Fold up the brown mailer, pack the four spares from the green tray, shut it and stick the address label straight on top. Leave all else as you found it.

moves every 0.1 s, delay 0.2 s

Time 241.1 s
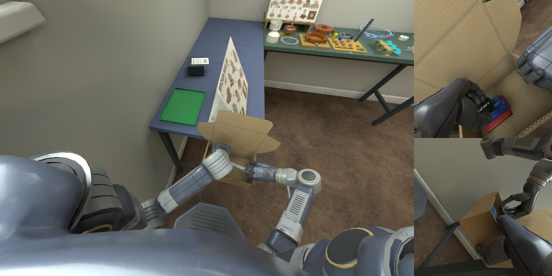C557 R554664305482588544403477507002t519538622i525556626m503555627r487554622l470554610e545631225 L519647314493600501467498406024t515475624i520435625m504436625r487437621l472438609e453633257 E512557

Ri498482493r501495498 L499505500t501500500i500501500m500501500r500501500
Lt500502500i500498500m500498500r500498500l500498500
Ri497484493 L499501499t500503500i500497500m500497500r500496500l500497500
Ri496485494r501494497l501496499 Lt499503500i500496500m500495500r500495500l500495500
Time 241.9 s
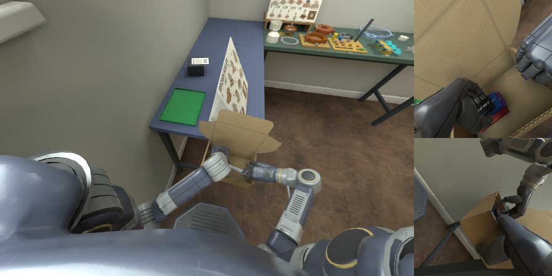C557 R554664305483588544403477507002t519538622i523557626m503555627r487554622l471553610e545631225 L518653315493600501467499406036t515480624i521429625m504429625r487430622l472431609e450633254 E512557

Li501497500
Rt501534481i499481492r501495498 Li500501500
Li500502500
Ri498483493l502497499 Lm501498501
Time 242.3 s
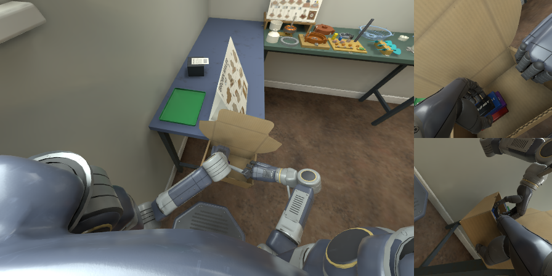C557 R554664305483588544403478507002t519538622i521557626m503555627r487554622l470553610e545631225 L518653315493600501467499406040t515480624i521424625m504426625r487426622l472424609e450633254 E512557

Ri494489495r501494498 Lm500501500
L499500500
Ri496486494l502495498
Ri498482492m501492496r501494497 Lm500501500
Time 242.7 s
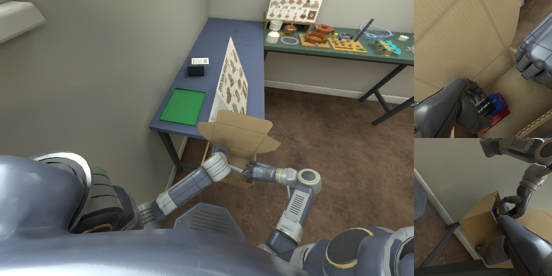C557 R554664305482588544403477507002t519538622i523557626m503554627r487554622l471554610e545631225 L518653315493600501467499406039t515480624i521426625m504425625r487426622l472424609e450633254 E512557

hold
Rt500534480i497484493 L500498499
Ri496486494 L500491498
L500482498
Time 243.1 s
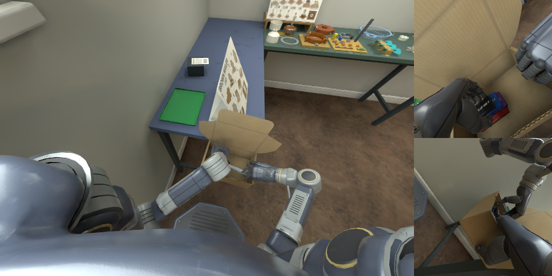C557 R554664305482588544403477507002t520538622i524556626m503554627r486553622l471553610e545631225 L518653315493600501467499406039t515480624i521426625m504426625r487426622l472424609e450633254 E512557

Ri498483493 L499471497500502500500
L497465497500504500500
L494475498501509500500
Ri496485494 L492488499502515500500t500499500
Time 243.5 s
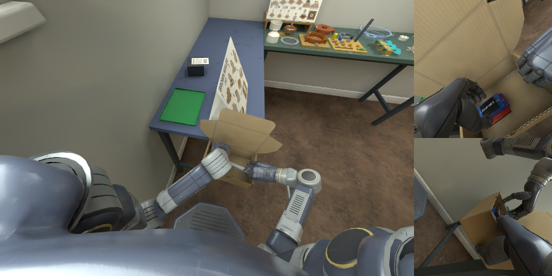C557 R554664305482588544403477507002t519538622i523557626m503554627r486553622l471553610e545631225 L518644314494600501465499406039t515480624i521426625m504426625r487426622l472424609e452633257 E512557

L491496500502518500500
L491499501502519500500
Rt499534481i498482492r501495498 L492500501502519500500
L492499501502519499500r500501500
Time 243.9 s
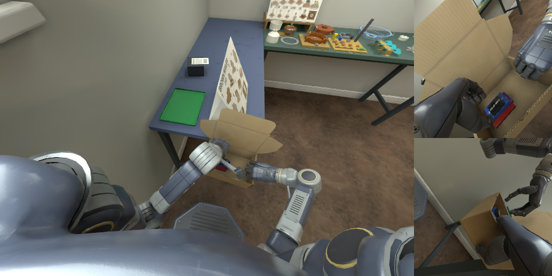C557 R554664305482588544403477507002t519539622i521557626m503554627r486553622l471553610e545631225 L515639314494600505445501416038t516480624i521426625m504426625r487426622l472424609e451633255 E512557

L491499501502519499500
L491499501502519500500
L491499501502519500500
L491500500502519500500
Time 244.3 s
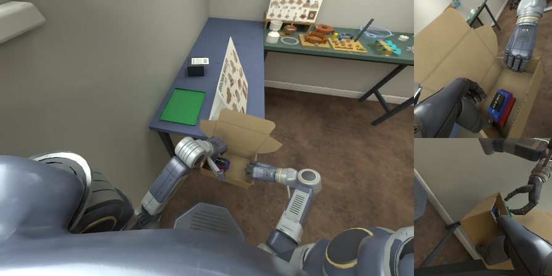C557 R554664305482588544403477507002t519538622i522557626m503554627r486553622l471553610e545631225 L512639315497600509424503435038t516480624i521426625m504426625r487426622l472424609e448632251 E512557

L491500500502518500500
L491499501501518500500l500501500
L491499502501519500500i500501500m500501500
L491500501502519500500
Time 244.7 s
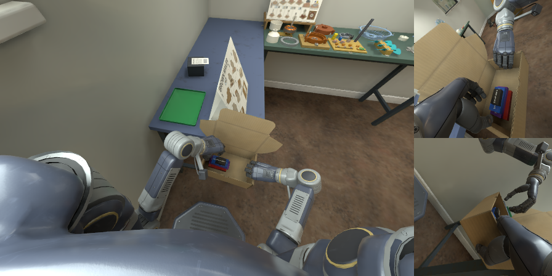C557 R554664305482588544403477507002t519538622i522557626m503554627r486553622l471553610e545631225 L508639316500599512409505459038t516480624i521426625m504426625r487427622l472424609e448632249 E512557

L491499501502519499500
L491499501502519499500t500499500i500499500
Rl501497499 L492499501502519500500i500500501
L492500501502519500500
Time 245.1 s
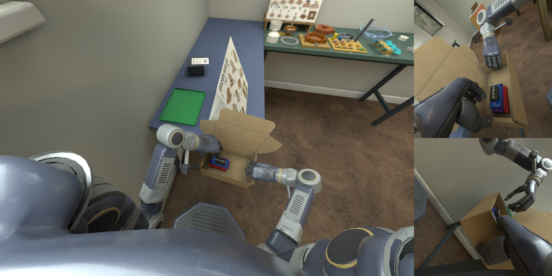C557 R554664305482588544403477507002t519538622i522557626m503554627r486553622l471553610e545631225 L504638317505599513401506487037t516480624i521427625m504427625r487427622l472425609e451632252 E512557

L491499502502519500500i500501500
L491499501501518500500
L493500501501515500500
L494500500501511500500
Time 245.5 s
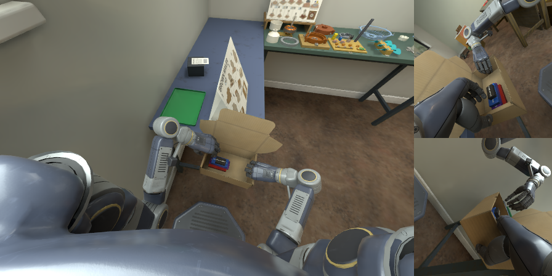C557 R554664305482588544403477507002t519538622i522557626m503554627r486553622l470553610e545631225 L501638318509599514401507516036t516479624i521428626m504427625r487427622l472425609e455632258 E512557

L497499500501506500500t499500500
hold
hold
hold
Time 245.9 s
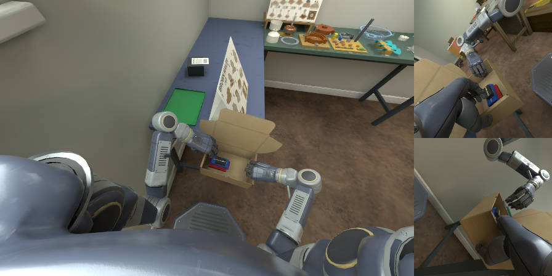C557 R554664305482588544403477507002t519538622i522557626m503554627r486553622l470553610e545631225 L499638318511598514405507529036t515479624i521428625m504427625r487427622l472425609e457632262 E512557

Rt499533483l502496499 L499507500501502500500t500497500i500501500r500504500l501503500
Rt498532483i499483493m501493496 L499514501502504500500t501490498i500505499m500503499r500506500l501506500
L499521502503505499500t500495500i500505500m500505500
Rt498531484i498485494m501494497 L499525502504506498500t500496500i500504500r500505500l500505500
Ri497488495 L499520502503505499500i500503501m500504501r500505500l500505500
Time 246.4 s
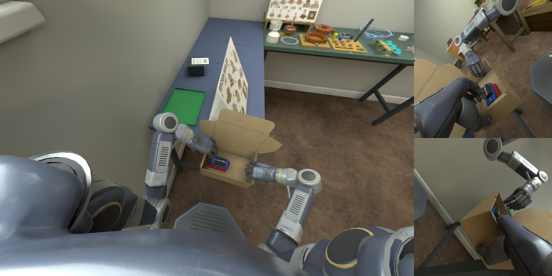C557 R554664305482588544403477507002t519538622i522556626m503554627r486553622l470553610e545631225 L499641319512598515406506532032t515476624i521429625m504428625r487430622l473428609e456632261 E512557

L500511501502503499500t500497500i500504500m500505500r500505500l500505500
Rt498530485i498486495m500493497 L500504500t500497500i500505500m500505500r500505500l500505500
L500501499501500500500t500496500i500506500m500505500r500505500l500505500
Lt500497500i500505500m500505500r500505500l500505500
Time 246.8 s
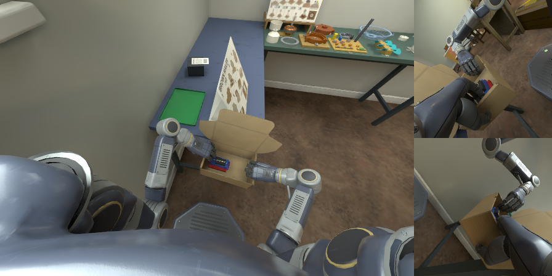C557 R554664305482588544403477507002t519538622i523557626m504555627r486553622l471553610e545631225 L499649320515597518408507539022t515472624i521434626m504434625r487436622l473434609e455632258 E512557

Rm501494497 Lt500497500i500505500m500505500r500505500l500505500
Lt500496500i500506500m500505500r500505500l500505500
R499497498 L499498498i500506500m500505500r500505500l500505500
R498491496501499501500 L496494493500499499500t500496500i500501500m500505500r500505500l500505500
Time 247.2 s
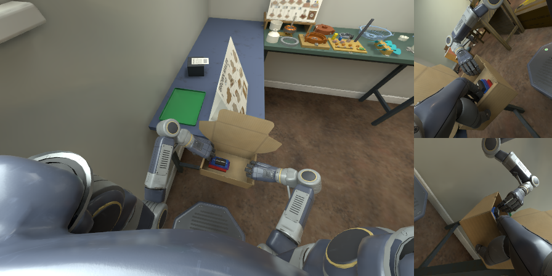C557 R554664305482588544403477507003t519538623i523556626m503554627r486553622l470553610e545631225 L499650320515597519408506539012t515468624i521441626m504440625r487442622l472440609e454633257 E512557

R496484493500497500500 L494490488500498498500t500501500i500500499m500505500r500501500
R495479491500497499500 L492487485500497497500t500494498i500506498m500502499r501502499l500504500
R495477491501496498500 L491485484500496496500t501481493i499513495m500504497r501504498
R494477490501496498500 L491485484500496496500t503469487i499518493m501507495r501505498
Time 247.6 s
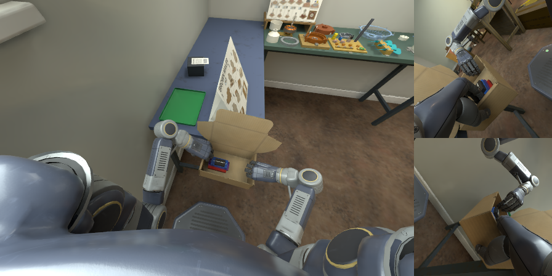C557 R553660304483588543402479505003t519537623i523556626m504554627r486553622l470553610e545631224 L498648317516597519408508538007t515466625i521443626m504445626r487446622l472446609e454633255 E512557

R494478491500496499500 L492485484500496497500t504467485i499519492m501508496l501502499
R495481492500497500500 L493488486500497497500m501508496
R497486494501498500500 L495491490499498498500r501505498l501502499
R498492496 L498495495
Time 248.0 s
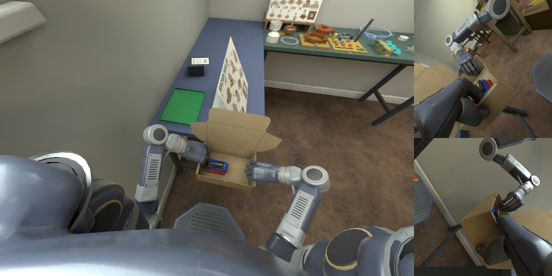C557 R551651300485589542401484500003t519538623i523556626m504554627r486553622l470553610e544631224 L495641311520596520406512533004t516464624i521445626m504446625r488447622l472448610e451632248 E512557

hold
L500499499
L500499499500499499500
hold
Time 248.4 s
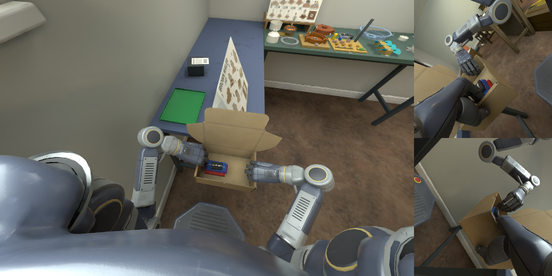C557 R550648299486590542401486498003t519537623i523556626m504554627r486553622l470553610e545631223 L493639308521596520406514531003t516464624i521445626m505446625r488447622l472449609e451632246 E512557

L500500499
Ri498487495l503496498
R500494499e500495501 L500495499e498495500
R500486499e500487501 L500487499e498486500
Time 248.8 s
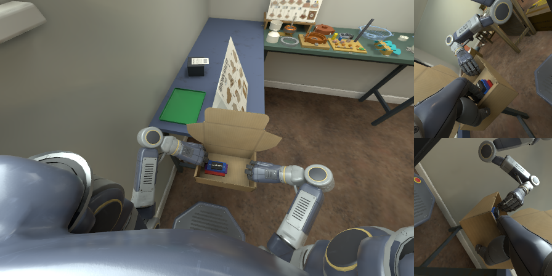C557 R550648299486590542401486498003t519537623i523556626m504554627r486553622l470553610e545631224 L493639308521596520406515530003t516464624i521445626m505446625r488447622l472449609e451632246 E512557

R500478499e501481502 L500479499e500480501
R499473499e502480502 L500474499e502479503
R499474499e502480502 L500475499e502480503
R500478499e500480501 L500479500e500480501
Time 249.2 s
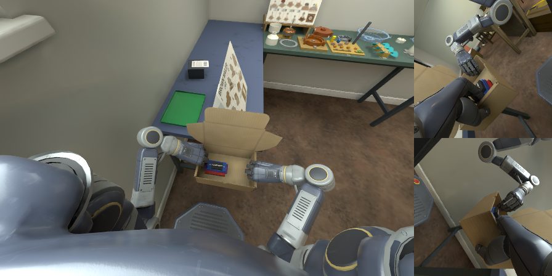C557 R550647299486590542401486498003t519537623i523556626m504554627r486553622l471553610e545632224 L493638308521596520406515531003t516464624i521445626m505446625r488447622l472449609e450633246 E512557

R500480499e499480501 L500480500e499480500
R499483499e498479500 L500483499e499479498
R499489499e498483499 L499490499i498519491l502502499e498483495
hold
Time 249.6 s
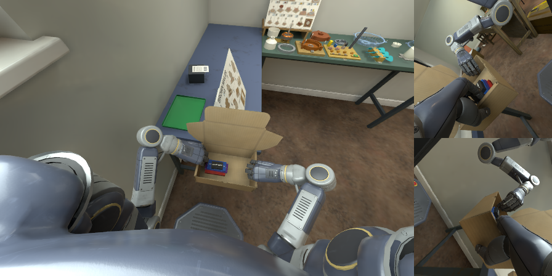C557 R550646299486590542401486498003t519537623i523556626m504554627r486553622l471553610e545632224 L494637308521596520406515531003t516464624i521445626m505446625r488447622l472449609e451633247 E512557

hold
Lt500468484m500506497r500504498l501500500
R501498499
hold
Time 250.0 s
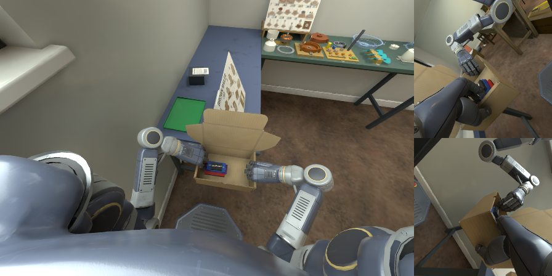C557 R550648299486590542401486498003t519538623i523556626m504555627r486553622l471554610e544631223 L493639308522596520406515530003t519465624i528446626m505447625r488448622l474450609e450632246 E512557

Li491520490l499500500 B500498502
B500492506
B501484512
B502477518
B502470524
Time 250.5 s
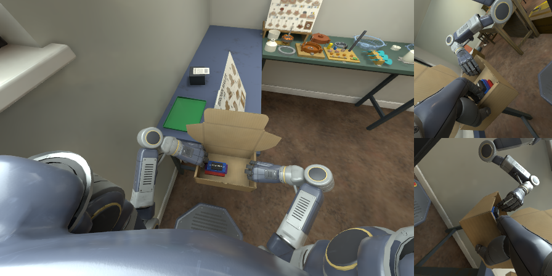C557 R551648299487590542401486498003t519538623i523556626m504555627r486553622l471554610e545631223 L494639308522595520406515530003t517464624i523445626m504446625r487447622l473449609e450632246 E512557

B502463529
B503456534
B504451538
B504446542
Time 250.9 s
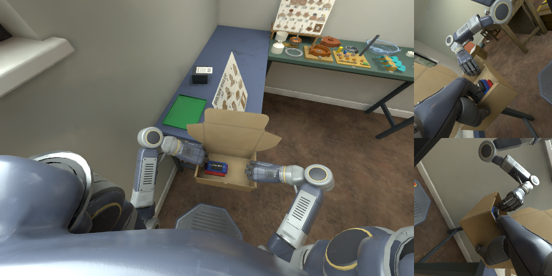C557 R551648299486590542401486498003t519538623i523556626m504555627r486553622l471554610e543631223 L494639308522596520406515530003t517464624i522445626m504446625r487447622l473449609e449632247 E512557

B505442546
B505438549
Lt501469485r501506497l501501499 B506434552
B506432554
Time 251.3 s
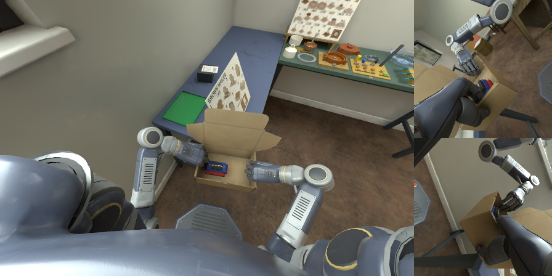C557 R550648299486590542401486498003t519538623i523556626m504555627r486553622l471554610e542631224 L494639308522596520406515530003t517464624i522445626m504446625r487447622l473449609e448632248 E512557

B507430555
Rr501495498l503495498 B507429556
Lt500469485l501500500 B507428557
B506429556
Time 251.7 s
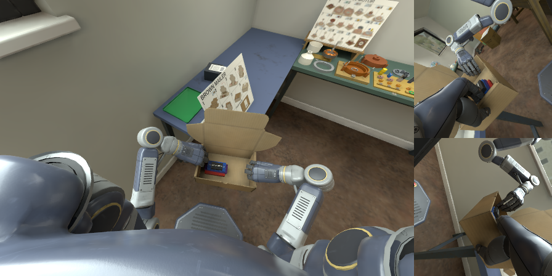C557 R550648299486590542401486498003t519538623i523556626m504555627r486553622l471554610e541631224 L493639309522596520406515530003t517464624i522445626m504446625r487447622l473449608e447632248 E512557

B506431555
B506433553
B506435551
L499500500500500500500 B505439548
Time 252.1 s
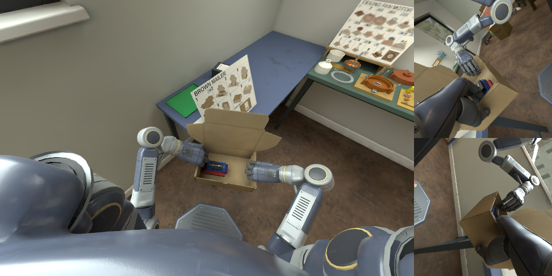C557 R550648299486590542401486498003t519538623i523556626m504555627r486553622l471553610e541631224 L493639309521596520406515530003t517464624i522445626m504446625r487447622l474448609e447632248 E512557

Li497522490l499500500 B505443545
B504448541
B503453537
B503459532
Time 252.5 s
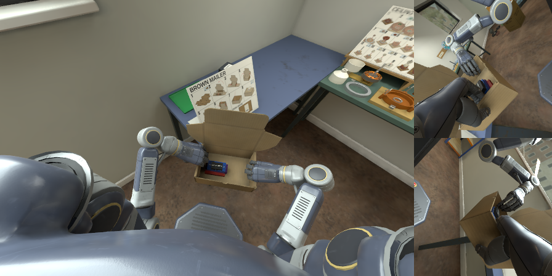C557 R550648299486590542401486498003t519538623i523556626m504554627r486553622l471553610e541631224 L493639308521596520406514531003t516464624i521445626m504446625r487447622l473448609e447632247 E512557

B503466527
B502473522
B501479517
B500486511
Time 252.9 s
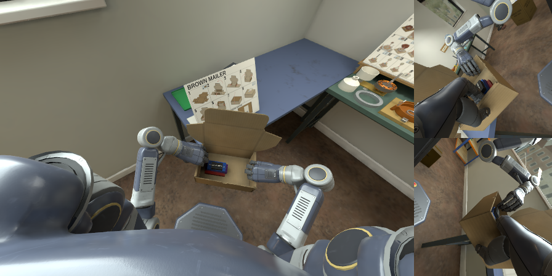C557 R550648299486589542401485498003t519538623i523556626m504554627r486553622l471553610e544631224 L493639308521596520406514531003t516464624i521445626m504446625r487447622l472448609e449632246 E512557

B500494505
B501497501
B503495501
B506490503
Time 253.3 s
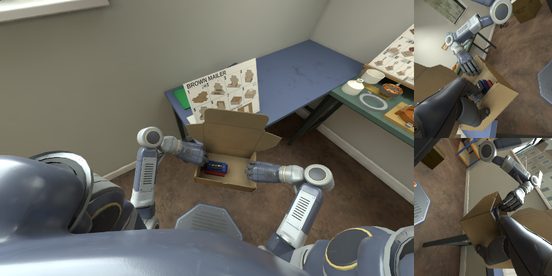C557 R550648299486589542401485498003t519538623i523556626m504554627r486553622l471553610e544631224 L493639308521596520406514531003t516464624i521445626m504446625r487447622l472448609e449632246 E512557

B509486505
B512481507
B515476508
B517472510
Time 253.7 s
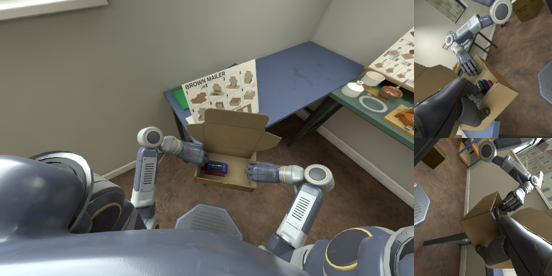C557 R551648299486590542401486498003t519538623i523556626m504554627r486553622l471553610e544631223 L494639308522596520406515531003t516464624i521445626m504446625r487447622l472448609e450632246 E512557

B519469511
B522465512
B524461513
B526457515
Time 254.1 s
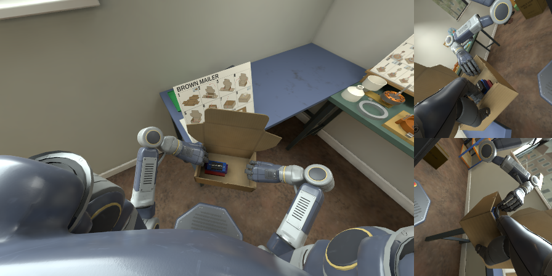C557 R550648299486590542401486498003t519538623i523556626m504554627r486553622l471553610e543631223 L494639308522596520406515531003t516464624i521445626m504446625r487447622l472448609e448632246 E512557

B529454516
Lt500470486 B531452517
B532449518
B534446519
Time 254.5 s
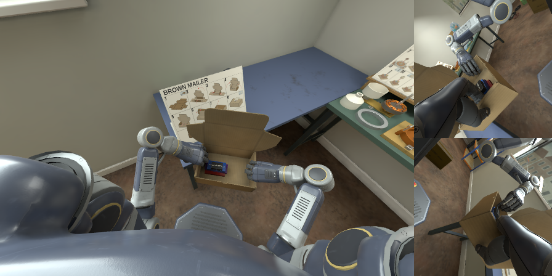C557 R550648299486590542401486498003t519538623i523556626m504554627r486553622l471553610e542631223 L493639309522596520406515531003t516464624i521445626m504446625r487447622l472448609e448632246 E512557

B535444520
B537443520
R500499499 B538441521
B538439521
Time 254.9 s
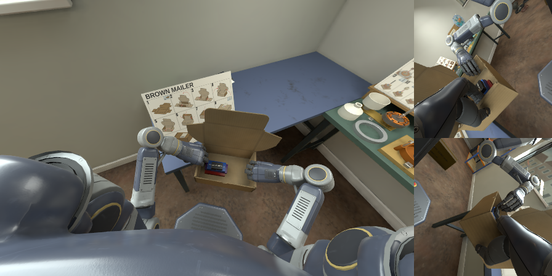C557 R550648299486590542401486498003t519538623i523556626m504554627r486553622l471553610e541631222 L493639308521596520406515531003t516464624i521445626m504446625r487447622l472448609e447632245 E512557

B539438522
B540437522
B540437522
B539437522
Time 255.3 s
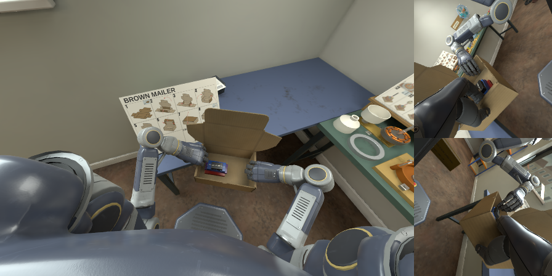C557 R550648299486590542401486498003t519538623i523556626m504554627r486553622l471553610e541631222 L493639308521596520406515531003t516464624i521445626m504446625r487447622l472448609e447632245 E512557

B539438522
B539438521
B539439521
B538440521
